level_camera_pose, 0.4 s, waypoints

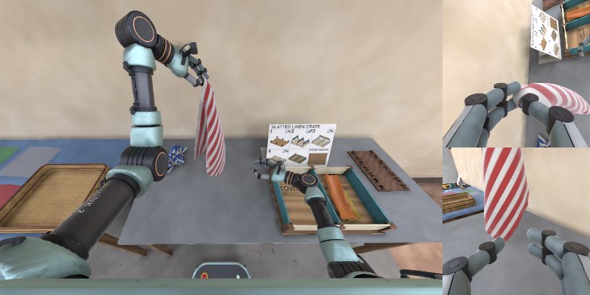R 176 622 430, -79 25 56, 57 0 82, 30, tips 0 -24 146, 12 23 147, -12 23 146. L -66 232 552, 57 65 51, 5 59 -81, 0, tips 0 5 145, 12 -2 147, -12 -1 146. Base. Head 0 48. Camera 852, 0 74 67, 100 0 0
R544656357421525556557500582030t500500500i500500500m500500500 L483558388557565551505559419000t500500500i500500500m500500500 B500500500 E500500

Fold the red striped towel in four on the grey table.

Ri500501500m500500501 L484558388557565550522547415000t500471480i500524486m500524486
